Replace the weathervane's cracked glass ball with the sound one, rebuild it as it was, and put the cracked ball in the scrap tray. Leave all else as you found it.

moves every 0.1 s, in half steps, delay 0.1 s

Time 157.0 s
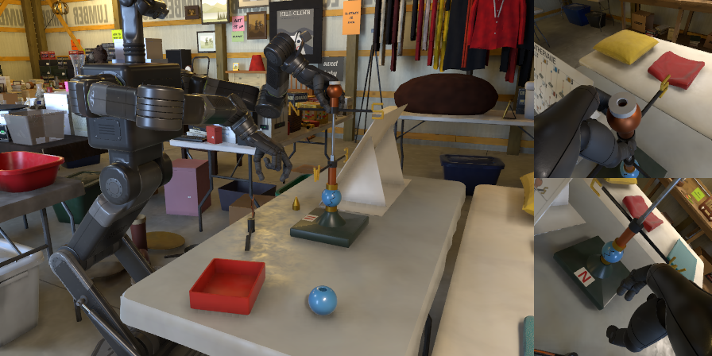C516 R506578548505600506598496479045t515517624i524577625m507577625r490541565l479539560e441522482 L545529553526585454413500451021t515471624i523436625m506435625r490459557l478459552e501531627

R588438485529520491500 L534448546500512500500e509474535
R586440486529520491500 L551458565500516500500r499499499l500499499e508484554
R588440487529522491500 L561454577498518499500e507482564
R582450489526520492500 L565454585498520499500
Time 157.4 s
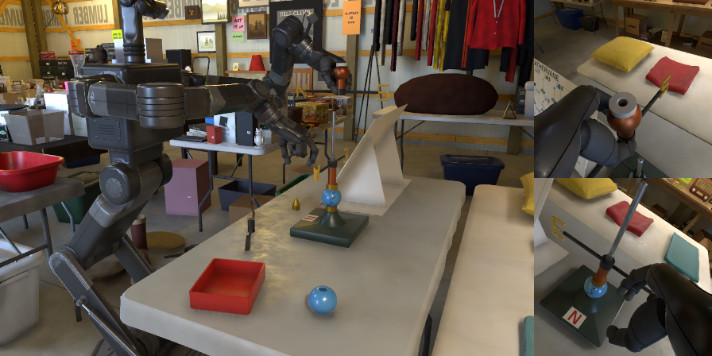C516 R525566546513596525593497464045t515517624i524577625m507577625r490540566l479539560e443521484 L554519563522585452409500459021t515471624i523436625m506435625r490458556l478458551e503527637

R573460492524516494500 L565454585500520500500
R557484501517512493500 L564454582501520498500
R543510511512510496500 L563454580499520497500
R530538523 L557460573498518499500
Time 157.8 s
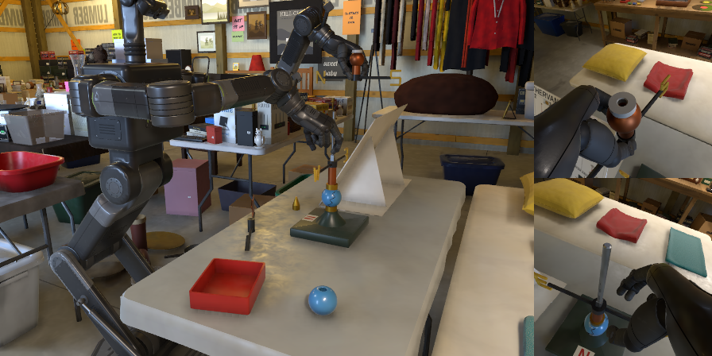C516 R540560545519591537589500454045t515517624i524577625m507577625r490540566l479539560e447523489 L567510580515585449404500473021t515471624i523436625m506435625r490458556l478458551e503522647

R521554529 L550464563500516500500
R512550526501500498500 L534474542501510498500
R505532515 L518480526501506498500
R500514506 L505488510
